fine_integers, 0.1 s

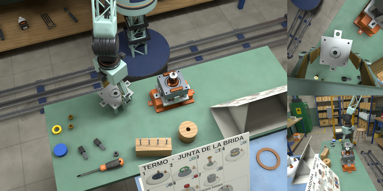R 749 -303 81, 0 0 -100, 88 47 0, 120. Base. Camera 1534 -377 1286, -52 14 -85, 30 95 -3
74938,-30299,8093,-16153,-26943,16,11955,0,0,0

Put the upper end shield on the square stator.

75293,-28470,12751,-15120,-27530,5,10778,4,17,0
